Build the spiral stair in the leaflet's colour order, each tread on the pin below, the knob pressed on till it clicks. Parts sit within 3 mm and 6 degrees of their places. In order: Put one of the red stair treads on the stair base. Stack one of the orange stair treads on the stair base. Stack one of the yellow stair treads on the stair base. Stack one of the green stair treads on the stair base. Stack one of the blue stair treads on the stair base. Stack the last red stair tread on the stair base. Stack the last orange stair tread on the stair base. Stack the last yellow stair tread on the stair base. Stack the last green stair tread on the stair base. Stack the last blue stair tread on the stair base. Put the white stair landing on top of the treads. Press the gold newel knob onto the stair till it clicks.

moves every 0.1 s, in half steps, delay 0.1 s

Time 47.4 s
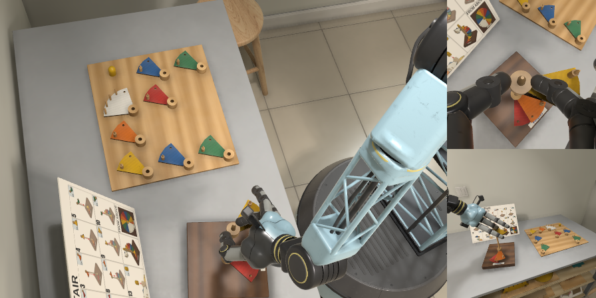C561 R524797362454574549570496572024t500475676i530595677m500521678r470599675e586642361

R501592502t500508498m500489496
R503590501t500509497m500487495
R502584499t500510497m500485495e491572466
R500572500t500512496m500483493
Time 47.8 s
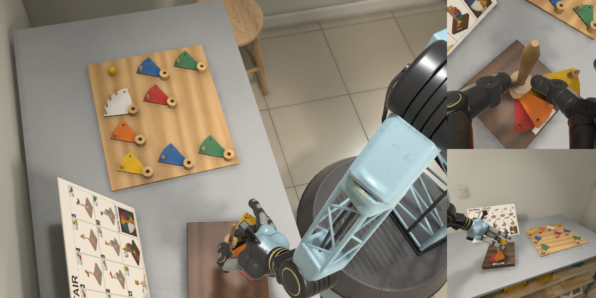C561 R524816362454574549570496572023t500475676i530595677m500521678r470599675e582658354

R500558500t500513496m500481493
R500542500
R501528502
Rt500508498i500499500m500488496
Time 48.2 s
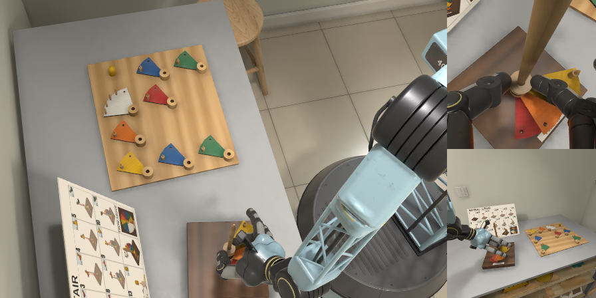C561 R524827362454574549570496572022t500476676i530595677m500521678r470599675e581665352

R502502499t500505498m500492497
hold
R500500500
hold
R500502500500498500500
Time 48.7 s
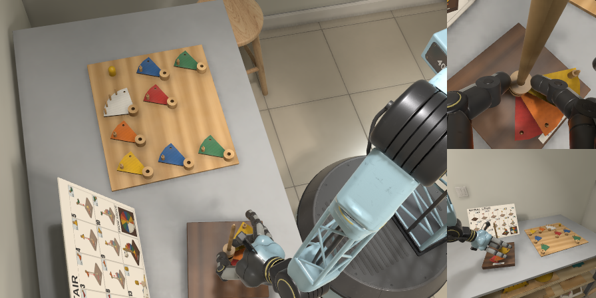C561 R524829362454575548569496572024t500475676i530594677m500521678r470599675e581667351

R501502502500496500500
R503506501
R502508499
R500510500i500501500
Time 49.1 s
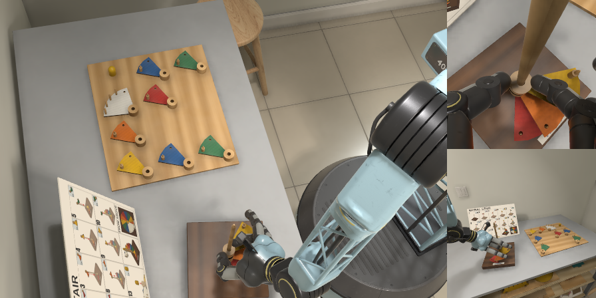C561 R524829362453575547568496573024t500475676i530594677m500521677r470599675e581667351

R500508500t500507498m500491497
R500508500m500492498
R500508500
R501510502t500506499
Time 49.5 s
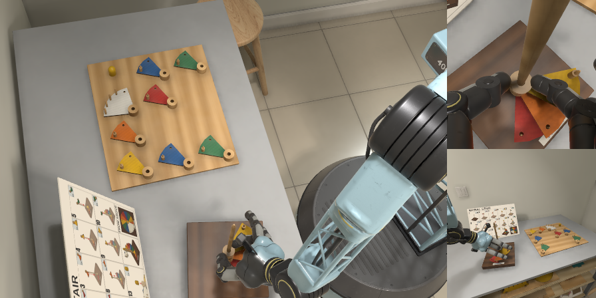C561 R524831361453575547568496573024t500475675i530595677m500522678r470599675e581669350

R503508501m500491497
Rt500506498
R500500500t500508497m500488496
hold
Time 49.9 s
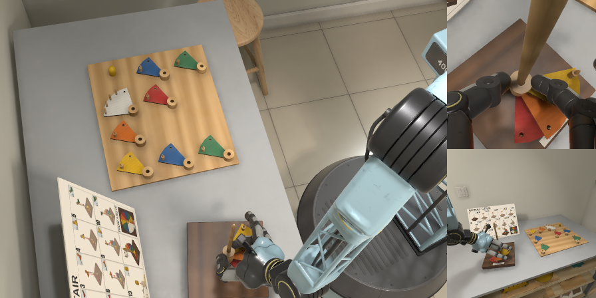C561 R524832362453574548568496573024t500475676i530595677m500521678r470599675e581670350

hold
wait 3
R501498502t500504499m500494498
Rt500501500m500499500
R500496500t500499500m500501500
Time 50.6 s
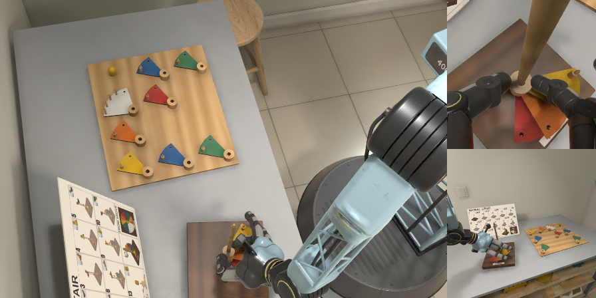C561 R524832362453575547568496573024t500475676i530595677m500522678r470599675e581669350

hold
R500496500t500499500m500501500
R502496499m500501500
R511486492t500495500i500502499m500505500r500502499
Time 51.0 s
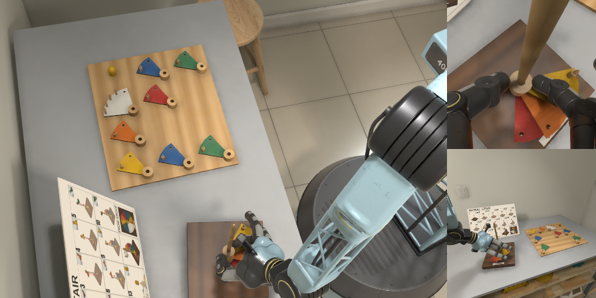C561 R524831361453575547568496573027t500473676i530595677m500524678r470599675e581669350

R520474482500498500500t500490500i500515491m500509500r500513492
R532454476500492500500t500489500i500521488m500511500r500515491
R538442477501484502500i500519488m500509500r500514491
R537448496501472502500i500515489r500511492
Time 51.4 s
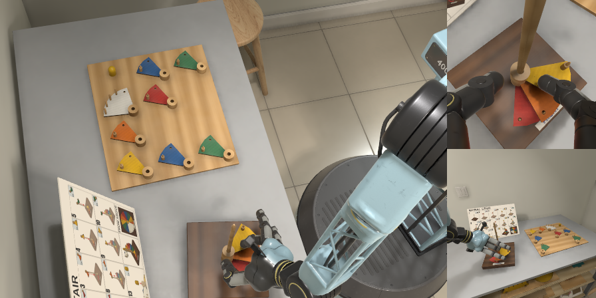C561 R530823357450574544563496577048t500463676i530615665m500534678r470614666e586660349

R527464517500462500500i500505495
R519480531500460500500i500510492r500505496e551468477
R510488535500462500500r500505496e536480483
R508494536500464500500i500508493r500505496e503488505
